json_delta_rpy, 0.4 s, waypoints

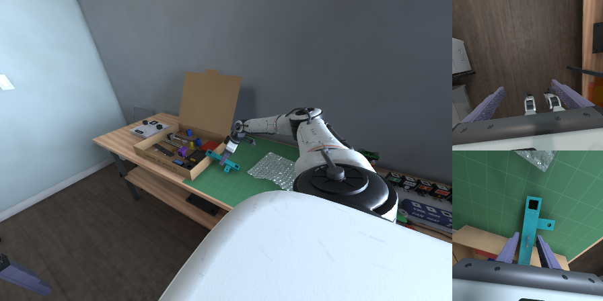R 468 -664 56, 42 1 -91, -17 98 -7, 47. L 479 95 192, 0 0 -100, 0 -100 0, 128. Base. Head -60 34. Camera 114 -77 591, 41 -72 -57, -87 -50 0

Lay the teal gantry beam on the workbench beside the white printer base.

{"right": {"position": {"x": -0.1, "y": -0.2, "z": 0.0}, "grip": 0.17}, "left": {"position": {"x": 0.0, "y": -0.1, "z": 0.0}}, "head": {"pan": 0.1, "tilt": 0.0}}
